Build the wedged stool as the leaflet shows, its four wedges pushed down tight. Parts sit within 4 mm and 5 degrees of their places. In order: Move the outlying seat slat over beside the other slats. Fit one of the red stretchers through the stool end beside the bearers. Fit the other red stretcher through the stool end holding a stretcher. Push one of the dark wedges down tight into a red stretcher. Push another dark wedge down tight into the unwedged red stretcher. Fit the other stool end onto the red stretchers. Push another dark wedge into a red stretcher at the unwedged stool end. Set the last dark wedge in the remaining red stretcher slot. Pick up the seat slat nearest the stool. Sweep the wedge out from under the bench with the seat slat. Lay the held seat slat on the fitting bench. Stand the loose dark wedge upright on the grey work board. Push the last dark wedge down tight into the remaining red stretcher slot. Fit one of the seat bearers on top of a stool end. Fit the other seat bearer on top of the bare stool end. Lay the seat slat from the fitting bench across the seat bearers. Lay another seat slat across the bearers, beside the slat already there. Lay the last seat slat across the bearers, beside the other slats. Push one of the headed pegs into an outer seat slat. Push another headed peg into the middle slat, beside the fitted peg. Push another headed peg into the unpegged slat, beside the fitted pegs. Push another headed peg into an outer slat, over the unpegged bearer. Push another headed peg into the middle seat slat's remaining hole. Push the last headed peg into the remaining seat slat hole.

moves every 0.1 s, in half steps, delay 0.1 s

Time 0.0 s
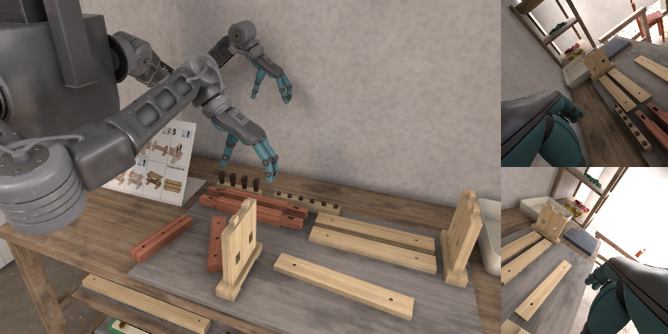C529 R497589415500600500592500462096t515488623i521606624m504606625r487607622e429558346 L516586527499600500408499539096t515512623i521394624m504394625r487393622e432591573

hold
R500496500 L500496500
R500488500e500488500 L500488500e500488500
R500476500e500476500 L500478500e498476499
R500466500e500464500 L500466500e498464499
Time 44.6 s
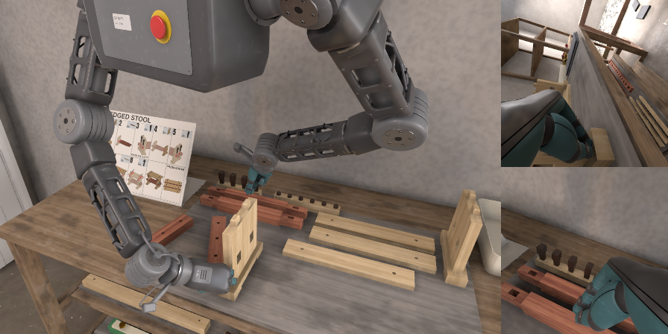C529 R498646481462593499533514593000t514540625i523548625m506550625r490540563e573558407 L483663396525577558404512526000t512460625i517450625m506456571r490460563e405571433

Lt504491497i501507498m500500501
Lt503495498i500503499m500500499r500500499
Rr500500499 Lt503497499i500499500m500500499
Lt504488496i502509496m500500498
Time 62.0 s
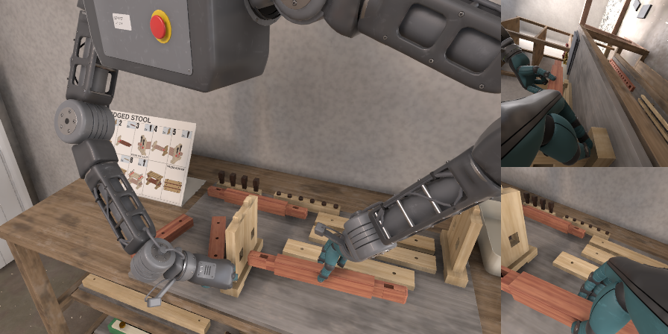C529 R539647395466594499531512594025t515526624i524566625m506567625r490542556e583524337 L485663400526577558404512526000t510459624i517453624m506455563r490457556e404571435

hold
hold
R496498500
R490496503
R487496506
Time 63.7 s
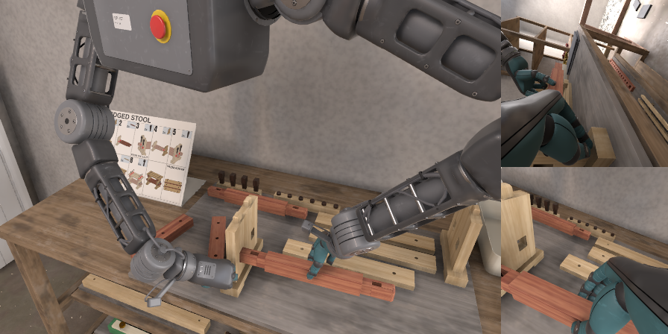C529 R534647397466594499532512594025t515526624i524566625m506567625r490542556e583526338 L485663400526577558404512526000t510459624i517453624m506455563r490457556e404571435

R500498500
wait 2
R490500503
R479500505
R471500509500502500500
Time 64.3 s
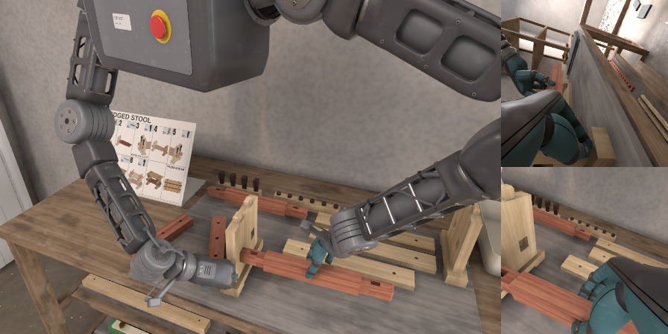C529 R533647398466594499532512594025t515526624i524566625m506567625r490542556e582527338 L485663400526577558404512526000t510459624i517453624m506455563r490457556e404571435

R473500509
R465498513e498520512
R460498515
R465498515
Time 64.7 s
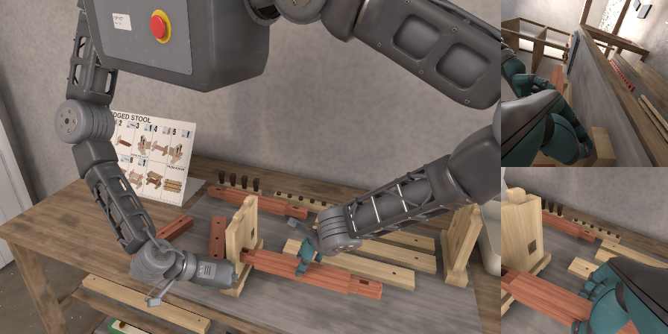C529 R526647400466594499532513594025t515526624i524566625m506567625r490542556e581531340 L485663400526577558404512526000t510459624i517453624m506455563r490457556e404571435

R471498510
R480498508
R485500507
R490500505
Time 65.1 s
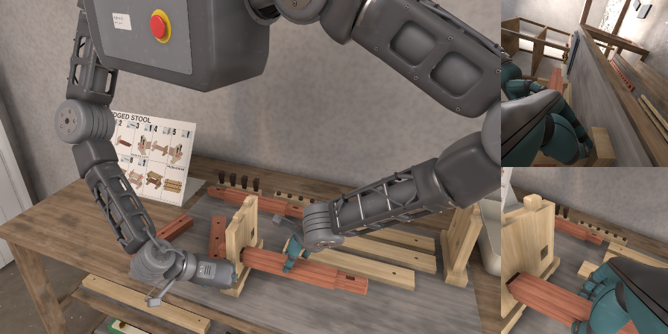C529 R521647402466594499532512594025t515526624i524566625m506567625r490542556e580534341 L485663400526577558404512526000t510459624i517453624m506455563r490457556e404571435

R490498505
R492498504
hold
hold
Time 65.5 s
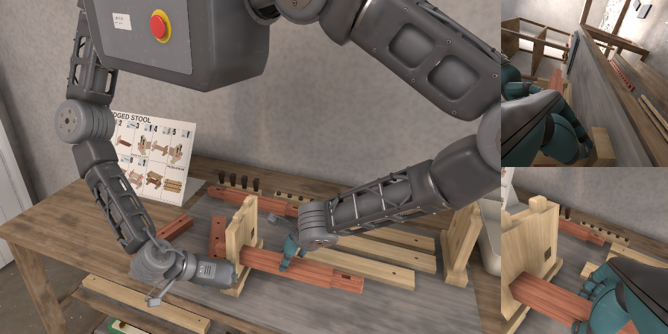C529 R519647403467594499532513594025t514526624i524566625m506567625r490542556e580535341 L485663400526577558404512526000t510459624i517453624m506455563r490457556e404571435

R499500502501500503500
R500502500503500503500
R500504500503500503500
R498504499503500503500
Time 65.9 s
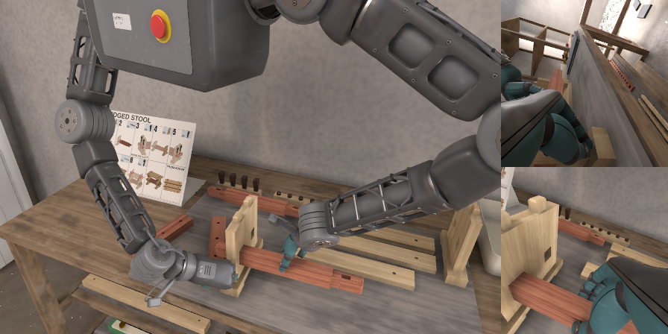C529 R519647403465594500532512594025t514526624i524566625m506566625r490542556e580535341 L485663400526577558404512526000t510459624i517453624m506455563r490457556e404571435

R499504502
R497504501500500504500
R499504502502500505500
R498504499t502512497i499494498m500494498r500501500
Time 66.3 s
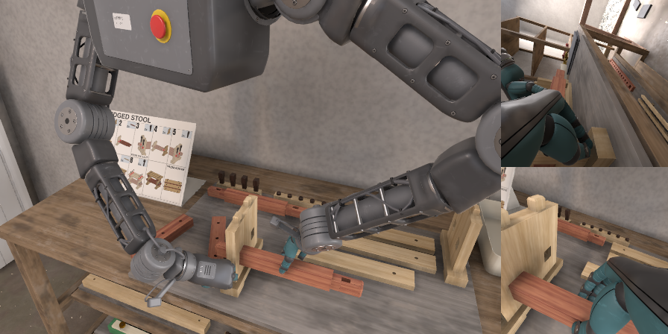C529 R519648403463593501532512594025t514526624i524566625m506566625r490542556e580535341 L485663400526577558404512526000t510459624i517453624m506455563r490457556e404571435

R498504499t501504499i500498499m500498499r500501500
Rt500499500i500501500m500501500r500499500
Rt500497500i500503500m500503500r500499500
Rt500495500i500505500m500505500
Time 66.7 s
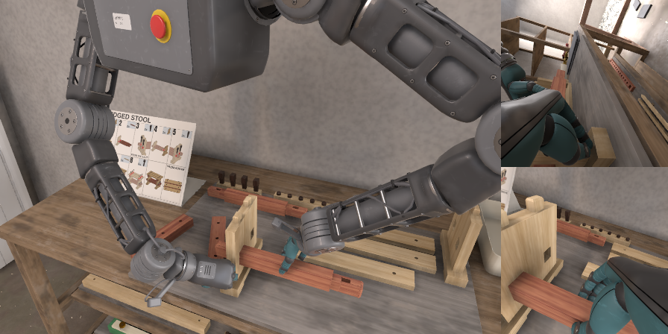C529 R519648403462593502532511594028t514524624i524567625m506567625r490542556e579536341 L485663400526577558404512526000t510459624i517453624m506455563r490457556e404571435

Rt501491500i500511500m500510500r500499504
Rt501494500i500508500m500508500r500499505
Rr500500506
Rm500501500r500499506
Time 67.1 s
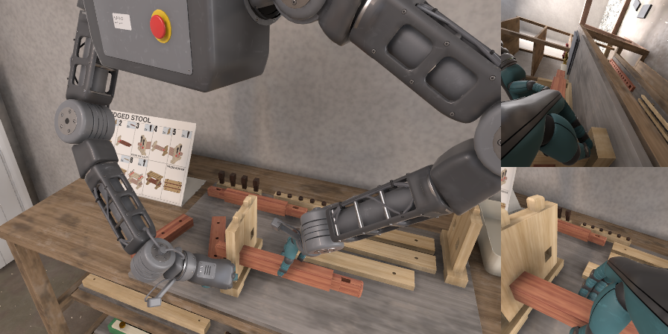C529 R519649403462593502532511594045t515517624i524577625m506577625r490541561e579536341 L485663400526577558404512526000t510459624i517453624m506455563r490457556e404571435

hold
R500496500r500499503
R500476500
R500454504
